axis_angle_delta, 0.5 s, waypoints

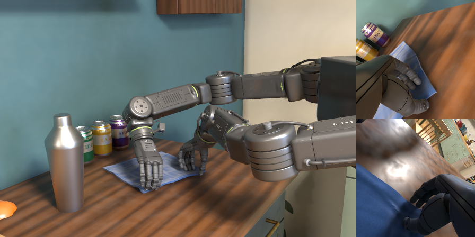R 523 -260 14, 12 4 -99, -29 96 0, 27, tips 12 20 104, 18 59 105, 3 59 105, -10 60 102, -23 61 92. L 382 -328 14, 2 -5 -100, -40 92 -5, 27, tips 13 -19 105, 18 -59 105, 3 -58 105, -10 -60 102, -23 -61 92. Camera 648 702 444, -20 -95 -25, -98 21 -2

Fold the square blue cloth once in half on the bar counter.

right position: -0.1 0.1 -0.3; rotation: 0.69 0.69 0.22 0.1; gripper: 1.6; thumb: 0.1 0.7 0.0; index: 0.0 -0.4 0.0; middle: 0.0 -0.4 0.0; ring: 0.0 -0.5 0.0; little: 0.0 -0.5 0.0
left position: 0.0 0.1 -0.4; rotation: 0.25 0.09 0.96 0.9; gripper: 1.7; thumb: 0.0 -0.5 0.0; index: 0.0 0.5 0.0; middle: 0.0 0.5 0.0; ring: 0.0 0.5 0.0; little: 0.0 0.5 0.0
